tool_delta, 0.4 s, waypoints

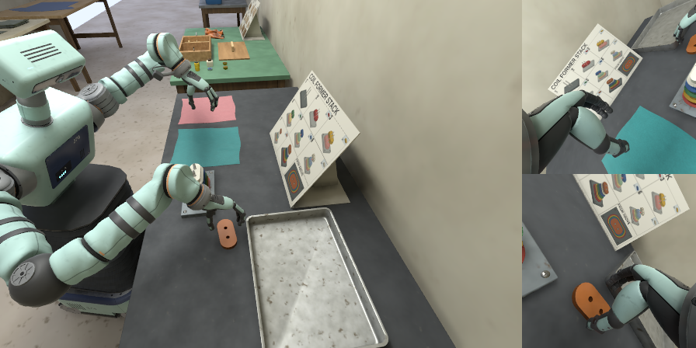R -95 562 416, 5 99 -14, 95 0 30, 62, tips 13 2 104, 18 76 105, 3 76 106. L -193 401 773, 0 100 0, -99 0 11, 52, tips 12 -7 104, 18 -71 106, 3 -71 105. Base. Camera 1403, 0 67 74, 100 0 0

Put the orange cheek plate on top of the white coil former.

R502500506500500500501t500499500i500500500m500500500 L500500500500500500501t500500500i500500500m500500500 B500500500
